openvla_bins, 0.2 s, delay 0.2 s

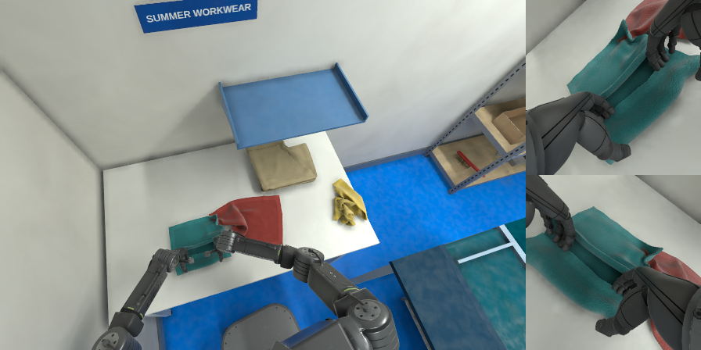R -186 333 1152, -7 81 58, -37 -56 74, 54, tips 12 8 105, 16 74 104, 4 75 104, -9 75 100, -24 72 92. L -316 367 1125, 15 76 63, 19 60 -77, 54, tips 12 -8 105, 17 -75 104, 4 -75 104, -10 -74 101, -23 -72 92. Base. Camera 1214, 6 -47 -88

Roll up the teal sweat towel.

127 124 130 134 128 129 163 128 128 128 128 126 129 128 126 128 127 126 128 128 128 128 127 124 130 134 126 129 161 128 128 128 128 129 128 127 130 128 128 129 128 128 128 128 128 128 128
